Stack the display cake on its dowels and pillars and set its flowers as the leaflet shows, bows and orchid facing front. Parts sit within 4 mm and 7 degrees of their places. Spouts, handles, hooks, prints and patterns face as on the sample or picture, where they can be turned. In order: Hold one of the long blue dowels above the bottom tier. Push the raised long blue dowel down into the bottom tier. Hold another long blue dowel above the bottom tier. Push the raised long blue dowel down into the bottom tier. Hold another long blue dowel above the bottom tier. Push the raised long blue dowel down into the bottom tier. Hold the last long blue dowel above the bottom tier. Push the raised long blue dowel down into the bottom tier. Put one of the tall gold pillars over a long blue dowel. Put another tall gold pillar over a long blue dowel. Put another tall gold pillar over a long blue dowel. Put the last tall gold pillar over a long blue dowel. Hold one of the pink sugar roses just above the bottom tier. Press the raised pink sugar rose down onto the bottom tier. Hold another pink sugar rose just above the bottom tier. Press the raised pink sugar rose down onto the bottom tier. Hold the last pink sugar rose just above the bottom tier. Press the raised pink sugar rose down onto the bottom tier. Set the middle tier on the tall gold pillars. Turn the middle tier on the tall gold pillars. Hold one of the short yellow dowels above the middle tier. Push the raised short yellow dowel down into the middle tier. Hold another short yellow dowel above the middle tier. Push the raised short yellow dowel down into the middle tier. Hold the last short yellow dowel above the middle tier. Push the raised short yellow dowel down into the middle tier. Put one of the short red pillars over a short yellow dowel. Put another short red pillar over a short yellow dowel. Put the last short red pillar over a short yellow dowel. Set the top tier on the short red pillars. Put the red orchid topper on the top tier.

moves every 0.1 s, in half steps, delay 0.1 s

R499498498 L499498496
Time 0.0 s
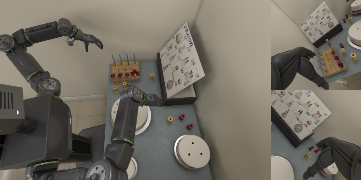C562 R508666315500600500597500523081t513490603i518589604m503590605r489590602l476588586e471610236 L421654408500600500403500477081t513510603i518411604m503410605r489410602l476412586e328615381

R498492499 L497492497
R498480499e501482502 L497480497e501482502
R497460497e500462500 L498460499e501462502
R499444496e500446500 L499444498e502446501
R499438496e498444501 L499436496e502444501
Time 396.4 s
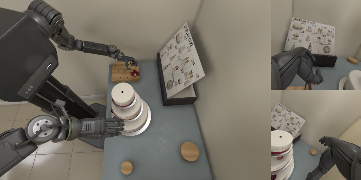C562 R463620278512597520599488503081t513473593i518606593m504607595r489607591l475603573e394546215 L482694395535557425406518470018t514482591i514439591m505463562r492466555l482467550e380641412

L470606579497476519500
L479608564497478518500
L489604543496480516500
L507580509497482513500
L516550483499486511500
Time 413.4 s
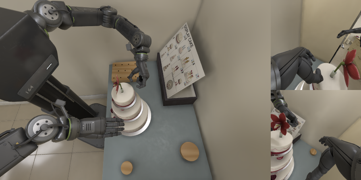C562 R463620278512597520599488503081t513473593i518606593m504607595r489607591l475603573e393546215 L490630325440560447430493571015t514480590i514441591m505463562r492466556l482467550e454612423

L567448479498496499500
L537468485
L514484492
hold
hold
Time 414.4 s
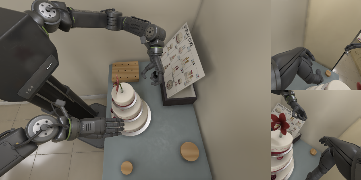C562 R463620278512597520599488503081t513473593i518606593m504607595r489607591l475603573e393546215 L504621322442559444429495570020t513483591i514438591m505463562r492466556l483467550e461611414

Lt500514513i500488513
hold
L498498501t501504504i500497503
Lt500501501
Lt500501500
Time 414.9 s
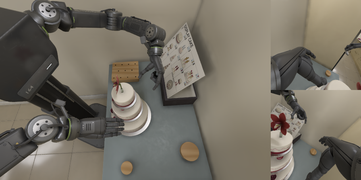C562 R463620278512597520599488503081t513473593i518606593m504607595r489607591l475603573e393546215 L504621322442559444429495570048t513502604i513420605m505463562r492466556l483467550e461611414

Li500499500
Lt499501500
hold
hold
hold
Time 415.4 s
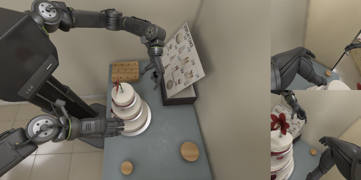C562 R463620278512597520599488503081t513473593i518606593m504607595r489607591l475603573e393546215 L504621322442559444429495570050t512503604i513418605m505463562r492466556l483467550e461611414

hold
hold
hold
hold
hold
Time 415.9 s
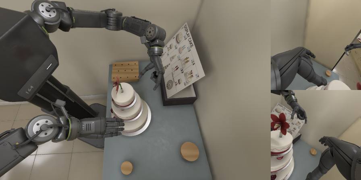C562 R463620278512597520599488503081t513473593i518606593m504607595r489607591l475603573e393546215 L504621322442559444429495570050t512503604i513418605m505463562r492466556l483467550e461611414

done
